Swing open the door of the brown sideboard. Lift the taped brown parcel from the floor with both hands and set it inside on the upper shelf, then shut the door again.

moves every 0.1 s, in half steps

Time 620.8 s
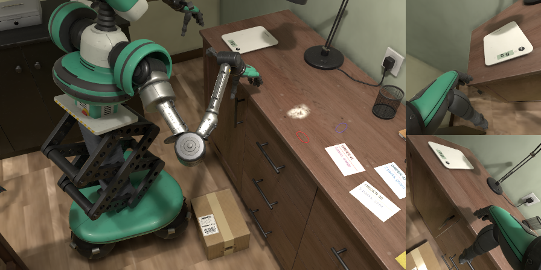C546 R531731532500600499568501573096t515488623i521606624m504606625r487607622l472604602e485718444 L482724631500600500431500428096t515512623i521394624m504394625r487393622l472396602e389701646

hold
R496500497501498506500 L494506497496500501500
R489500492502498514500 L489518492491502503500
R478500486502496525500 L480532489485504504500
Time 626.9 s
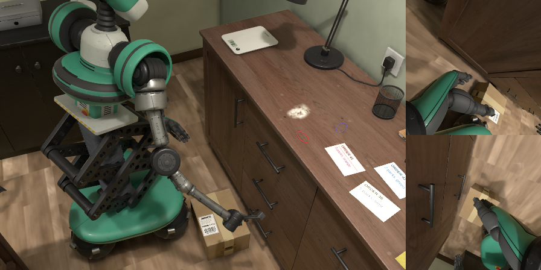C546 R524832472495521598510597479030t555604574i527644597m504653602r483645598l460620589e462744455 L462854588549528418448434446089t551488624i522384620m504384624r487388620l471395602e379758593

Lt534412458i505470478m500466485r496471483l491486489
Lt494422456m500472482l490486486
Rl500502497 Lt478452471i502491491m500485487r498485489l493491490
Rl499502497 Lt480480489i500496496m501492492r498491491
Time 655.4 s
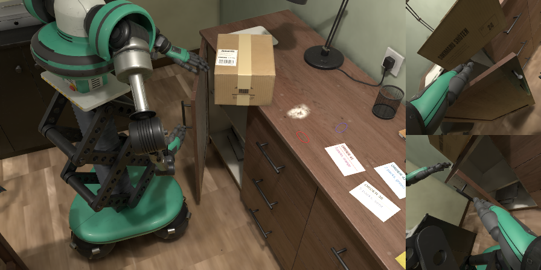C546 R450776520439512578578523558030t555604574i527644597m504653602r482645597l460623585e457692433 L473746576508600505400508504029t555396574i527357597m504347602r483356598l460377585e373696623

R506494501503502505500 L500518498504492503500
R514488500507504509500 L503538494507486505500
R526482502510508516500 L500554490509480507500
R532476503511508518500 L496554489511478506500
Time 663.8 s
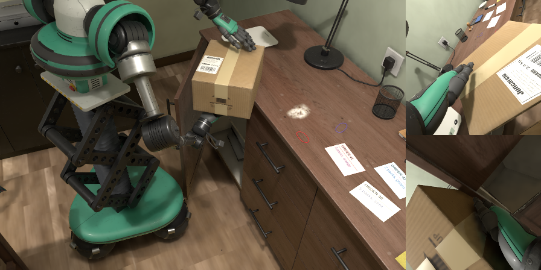C546 R514732532526410536554544572030t556603574i527643597m504653602r482645597l460623585e464704447 L517710569497600500406497533030t556396574i527356597m504346602r482355598l460377585e419661612

R533484509498488500500 Lm500511511
R511486506 L498514502
R501492504502498502500 Lm500512511
hold
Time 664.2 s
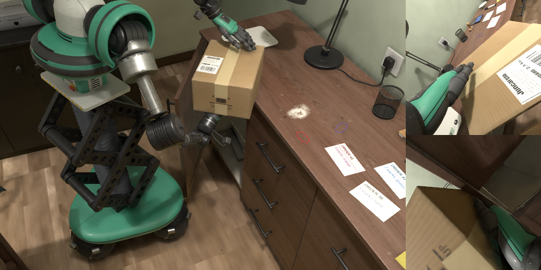C546 R518730534524411538549545575030t556603574i527644597m504653602r482645597l460623585e468702446 L517710569497600500406497533030t556396574i527356597m504347602r482355598l460377585e419661611

hold
hold
R500498500 L497508504503502507500
R500496500i499500500 L497498506503504505500
L491480503504508501500m500511511
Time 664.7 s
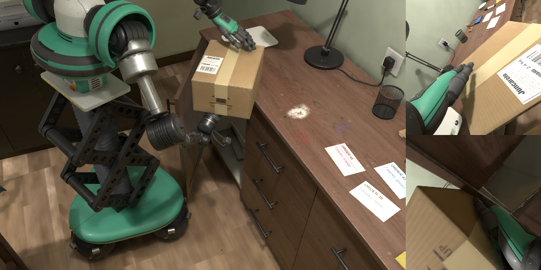C546 R518730534524411538549545575030t556604574i527644596m504654601r482645597l460623585e468701446 L517710569498600501406498535029t556396574i527356597m505349604r482355598l460377585e418661612

Rt499501500 L483466495504512501500m500511510
L465468478502516502500m500508507e489482517
L449478462499518506500m501507506
L440490454501518508500m500493494
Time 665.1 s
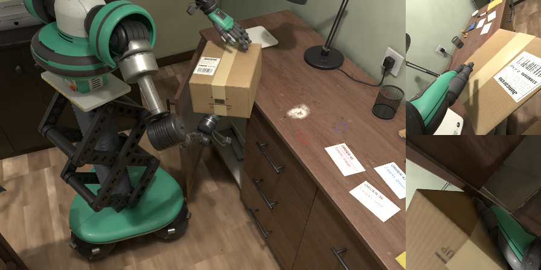C546 R518730534524410538549545575029t556604574i526644597m504653602r482645597l460623584e468702446 L511705565498600502410498544023t556396574i527356597m505359614r482355598l460377585e416658615

Rt501500500l500499501 L441494452501518508500m500491492
L440498454501518508500m500490491
Rt499500500 L442504458499518508500m500493493
R500496500t497501500l500499502 L456518473501512508500
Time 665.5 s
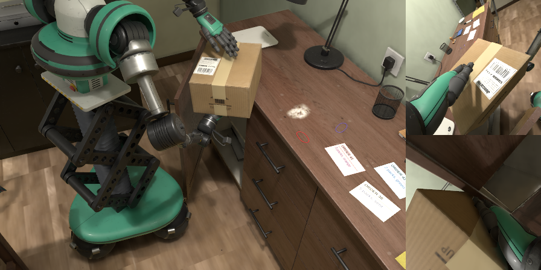C546 R518730534524410538549545575030t557604574i526644597m504653602r482645597l460623585e468701446 L499704556494600503417493555029t556396574i527356597m505349604r482355598l460377585e414659618

R500494500t496501500 L472532485501508506500
Rt498500500 L487530492501504504500e500504498
R500494502t501499500r501499501l501500500 L493520493501502504500
Rl500499501 L497510495
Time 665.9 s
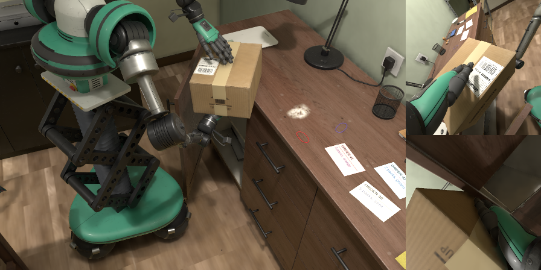C546 R518729534524411538549545575029t553605574i526644597m504653602r482645597l460623585e468701446 L496709554491600504419491558031t556396574i527356597m504344599r482355598l460377585e413660618

Rt503499500 L496508497r500500499
Rt504499501r499499502l499500500
Rl500499500 Lm502504505r501500500
Rl500499500 Lr501501501
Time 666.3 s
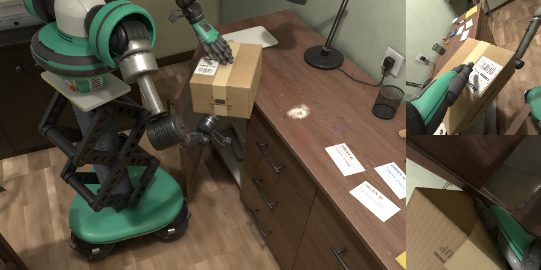C546 R518729534524411538549545575031t558603574i526644597m504654601r483646597l460623585e468701446 L496709554491600503419491557031t556396574i527356597m503343598r482355597l460377585e413660618

Rt498501500l500499501 Lm503505506r501500501
R500492500r500498502l500498502 L496502499m503506507
R494486499502502502500t497501500l500499501 L496498499501504504500m504506507
R488480496501504504500l500498502 L494492497503506507500m504507508
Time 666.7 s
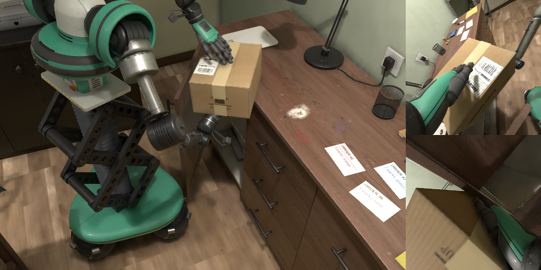C546 R518729533525411538549545575030t557604574i526644597m504654601r482645597l460623584e468701445 L495709554492600503419491558031t556396574i527356597m503344599r483355597l460377585e413660618

R481474493503506507500t498501500m501499501r500499501 L491488494503508509500m504507508
R478472488503506507500 L487484492502510510500m504508508
R474474486503506507500r500498502l500498503 L484486487502510512500m504508509
R472476483501506504500t499500501i501500500 L480486485502510512500m503508509
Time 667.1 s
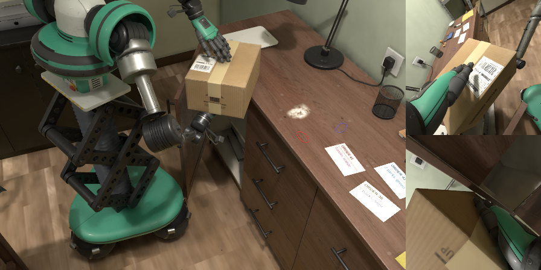C546 R513726531531412536549547573030t556604574i526644596m504654601r482646596l460623584e465698441 L494705552489599503422489562030t556396574i527356597m504345600r483355598l460377585e414659617

R469478479502506502500t500500501 L475488480502512514500m503508509
R464478470502506500500t500499501m500499502 L471488475502514514500m503509509
R458484461502506500500r500498503 L465490466503516517500m504509509
R455488454502506500500t499500500 L460494461503516519500m504509509
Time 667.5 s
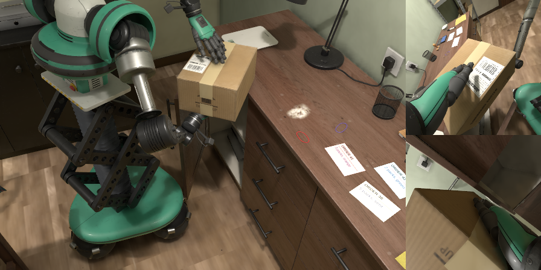C546 R506723525534413536551549570030t555604575i527644596m505654602r483646597l461623585e462693436 L489701548483598504428485568030t556396574i527356597m504346601r483355598l460377585e415658616

R451492450504506499500t501500500m500500501r499497503 L458498459503516521500m503509509e520488479
R451494450504506499500t500501500 L458502457503516521500e520478479
R451500450504506499500t501500500m500499501 L456510455503516519500m503509509e520474479
R455506454 L460518457503516517500m503509510e520486477
